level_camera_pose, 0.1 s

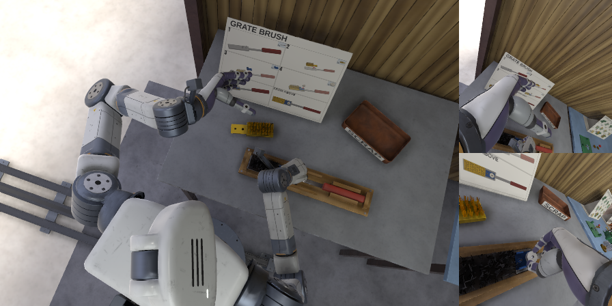R 218 1250 259, 1 100 -1, 85 0 52, 10, tips 17 30 124, 16 66 125, 6 43 72, -10 40 64, -21 39 57. L 56 849 379, 94 35 -4, 6 -27 -96, 96, tips 15 12 123, 21 -106 124, 4 -106 125, -13 -107 122, -28 -104 102. Base. Camera 1300, 1 97 26, 100 -1 0
R554812315501600499585500552010t500500500i500500500m500500500r500500500l500500500 L514712345594535496506473404096t500500500i500500500m500500500r500500500l500500500 B500500500

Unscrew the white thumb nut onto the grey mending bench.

R555813315500600500547500588000t499509498i501492498m500500497r500500497l501501498
